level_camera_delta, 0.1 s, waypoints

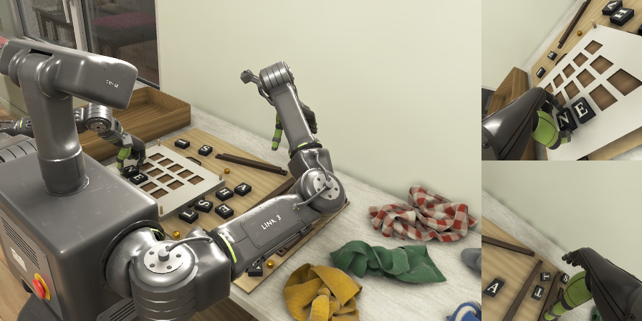R 153 506 949, 0 100 0, 66 0 75, 96, tips 15 -12 123, 21 106 124, 4 106 125, -13 107 122, -28 104 102. L -299 678 1033, -16 99 2, -65 -10 -75, 24, tips 15 -20 124, 16 -73 125, 6 -45 62, -11 -43 56, -22 -42 50. Base. Camera 724, 3 52 85, 100 -5 0

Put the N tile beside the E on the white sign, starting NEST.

R500500500500500500500 L496504500499500485486t500499500i500501500m500501501r500500500l501500500 B500500500
